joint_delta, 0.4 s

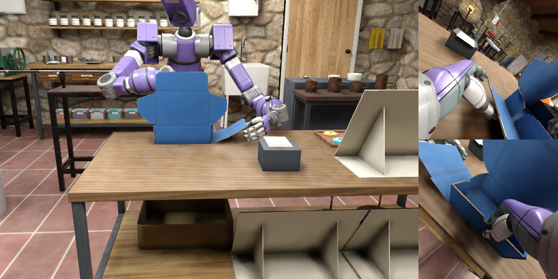R joints 75 37 -63 122 33 -88 59, 458 -62 45, -11 1 -99, 98 19 -11, 0, tips 16 40 123, 21 53 126, 5 50 124, -12 46 121. L joints 50 28 -4 69 102 -59 -3, 590 191 50, 1 -96 -28, -100 -1 -1, 90, tips 14 6 124, 21 -100 125, 4 -100 125, -12 -100 121. Torso joints 399. Base. Camera 1902 -138 416, -95 14 -29, 14 99 1

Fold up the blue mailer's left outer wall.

R492496499498491492519500t501526488i498480490m499496498r500498499 L483469500515498519471499t503499501i500500500m500500500r500500500 B500500500
